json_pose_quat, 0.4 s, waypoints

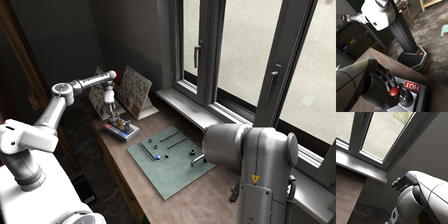R 455 -480 1224, 0 1 -100, 88 -48 0, 104, tips 9 -10 133, 25 112 135, 7 113 135, -11 113 131. L 584 561 911, 1 -1 -100, 51 86 -1, 18, tips 16 -32 134, 26 -67 136, 7 -66 135, -11 -46 63. Base. Camera 101 -566 1690, 55 61 -57, 71 -70 -5
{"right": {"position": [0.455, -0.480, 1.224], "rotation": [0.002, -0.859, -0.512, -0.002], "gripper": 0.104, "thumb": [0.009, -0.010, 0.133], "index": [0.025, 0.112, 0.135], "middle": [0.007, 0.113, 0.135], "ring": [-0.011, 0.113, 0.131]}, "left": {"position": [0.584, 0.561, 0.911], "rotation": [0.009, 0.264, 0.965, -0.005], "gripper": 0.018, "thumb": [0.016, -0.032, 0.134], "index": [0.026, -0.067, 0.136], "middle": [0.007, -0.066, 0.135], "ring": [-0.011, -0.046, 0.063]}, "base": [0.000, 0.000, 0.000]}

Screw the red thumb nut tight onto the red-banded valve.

{"right": {"rotation": [0.003, -0.859, -0.512, -0.003]}, "left": {"position": [0.582, 0.563, 0.911], "rotation": [0.000, 0.313, 0.950, -0.001], "gripper": 0.004, "thumb": [0.015, -0.039, 0.133], "index": [0.025, -0.062, 0.135], "middle": [0.007, -0.066, 0.134], "ring": [-0.011, -0.045, 0.063]}}
